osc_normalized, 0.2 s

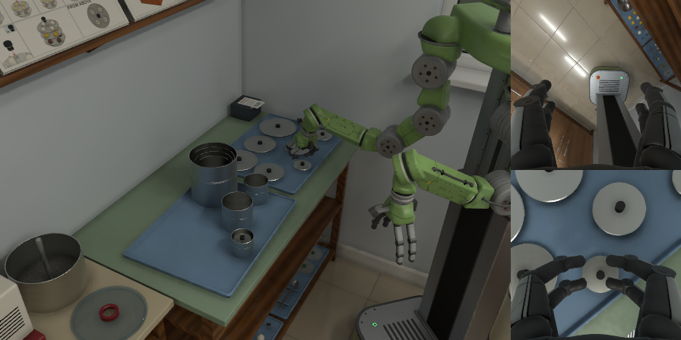R 354 -590 61, 5 -40 -92, -99 -11 0, 26, tips 19 -21 131, 18 21 131, -18 21 131, -18 -21 131. L 355 158 228, 0 0 -100, 0 -100 0, 126, tips 18 74 147, 18 -74 147, -18 -74 147, -18 74 147. Base. Camera 1014 1064 1177, -23 -80 -56, -96 27 1

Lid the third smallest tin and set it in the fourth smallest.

[-0.046, -0.016, -0.115, -0.004, -0.008, -0.011, 0.59, 0.000, 0.000, 0.000, 0.000, 0.000, 0.000, 0.000, 0.000, 0.000, 0.000, 0.000, 0.000, 0.000, 0.000, 0.000, 0.000, 0.000, 0.000, -1.00, 0.000, 0.000, 0.000, 0.000, 0.000, 0.000, 0.000, 0.000, 0.000, 0.000, 0.000, 0.000, 0.000, 0.000, 0.000]
